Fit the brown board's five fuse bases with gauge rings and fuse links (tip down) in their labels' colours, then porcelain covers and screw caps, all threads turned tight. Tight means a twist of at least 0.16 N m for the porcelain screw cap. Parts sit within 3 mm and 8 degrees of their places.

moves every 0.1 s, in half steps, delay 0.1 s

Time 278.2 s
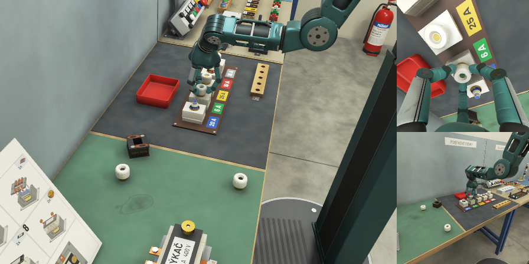C539 R516669517499600499509499400029t500476652i519511652m480511652e581598485

R500500500499610498500t500513495i485491493m516491492
R500498500499612498500
R500500500499612498500
R500500500499610498500i485491492
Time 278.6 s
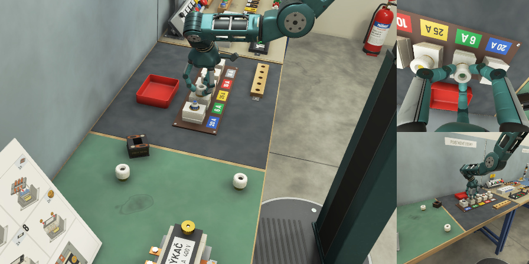C539 R516669517499600500432499427029t500476652i519511652m480511652e565590489

R501498502499610498500
R501500502499610498500
R501500502500610500500
R503498501500610500500
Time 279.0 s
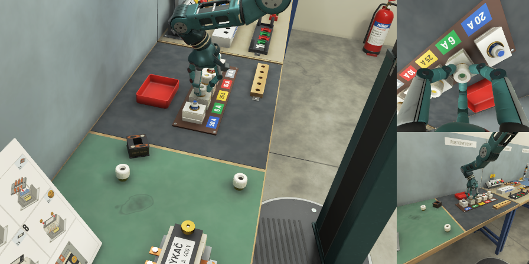C539 R516669517499600500400499501029t500476652i519511652m480511652e553579498

R503498501499610498500
R503500501497610499500
R502500499498610501500
R502500499500610500500
